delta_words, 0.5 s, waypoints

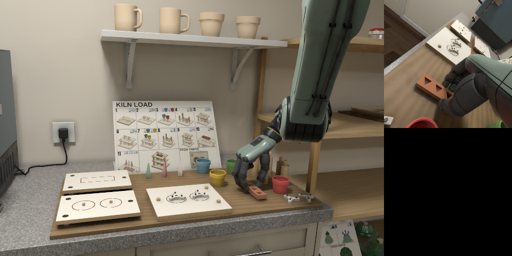R 211 388 983, -1 100 0, -96 -1 -29, 27, tips 19 33 149, 31 79 150, 9 79 150, -14 52 67. Base. Camera 426, 1 20 98, 100 -4 0

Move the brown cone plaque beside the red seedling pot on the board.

R left 1 down 4 tipright 1 close 15t501514497i499493498m500493498r500500500 B500500500
